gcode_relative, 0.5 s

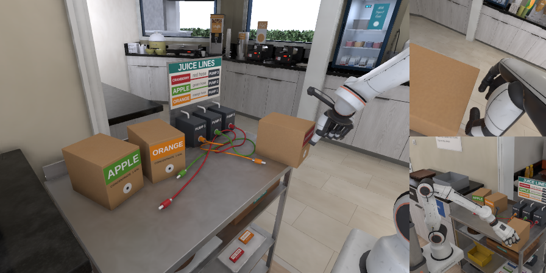R 409 -377 100, 31 1 -95, 5 -100 1, 26, tips 24 34 154, 23 100 157, 9 62 106, -14 57 94, -30 56 85. Base. Camera 172 521 504, 62 -66 -44, -72 -69 2

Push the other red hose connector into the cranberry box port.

G91 G1 X0.2 Y0.9 Z-1.9 A0.1 B0.0 C0.1 S25.8
